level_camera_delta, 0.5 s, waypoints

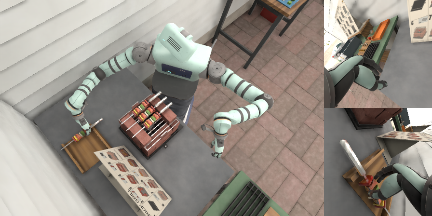R -396 1240 414, -28 95 -15, 67 8 -74, 31, tips 13 18 105, 20 61 106, 6 61 105. L 325 1066 261, -6 100 3, -21 -5 98, 24, tips 12 -21 105, 20 -57 105, 5 -58 105. Base. Camera 1295, 5 91 42, 100 -6 0

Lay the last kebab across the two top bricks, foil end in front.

R500512501500500500479t501509499i499493499m500494499 L500500500500500500501t500500499i499500500m500500500 B500500500
